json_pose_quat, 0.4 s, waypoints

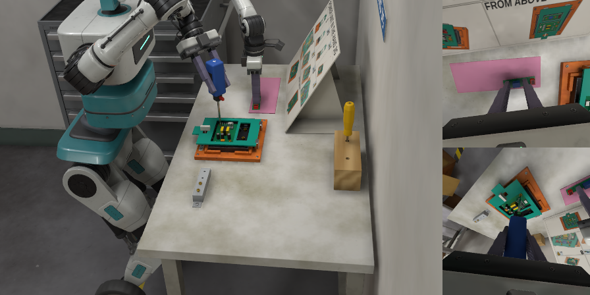R 379 -48 173, 47 -46 -75, 70 71 0, 42. L 463 150 24, 0 0 -100, 8 -100 0, 36. Base. Camera 699 -1531 1000, -18 80 -57, 98 17 -7
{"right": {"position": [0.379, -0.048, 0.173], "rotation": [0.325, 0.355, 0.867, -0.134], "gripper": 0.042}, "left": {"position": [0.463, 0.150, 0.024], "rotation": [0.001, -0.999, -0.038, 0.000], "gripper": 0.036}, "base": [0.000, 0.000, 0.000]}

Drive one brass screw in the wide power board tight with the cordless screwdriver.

{"right": {"position": [0.379, -0.048, 0.162], "rotation": [0.320, 0.355, 0.868, -0.132], "gripper": 0.032}, "left": {"position": [0.464, 0.150, 0.024], "rotation": [0.001, -0.999, -0.037, 0.001]}}
